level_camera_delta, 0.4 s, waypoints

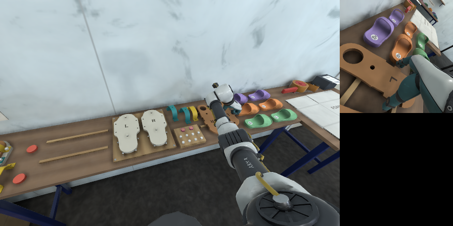R 376 595 626, 1 100 1, 95 -1 31, 96, tips 15 -13 123, 23 107 124, 6 106 125, -10 40 66, -22 39 60. Base. Head -30 40. Camera 614, 2 69 72, 100 -3 0

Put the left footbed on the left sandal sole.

R501502499499500501485t500513501i501487501m500487500r501500500l500500500 B500500500 E501500
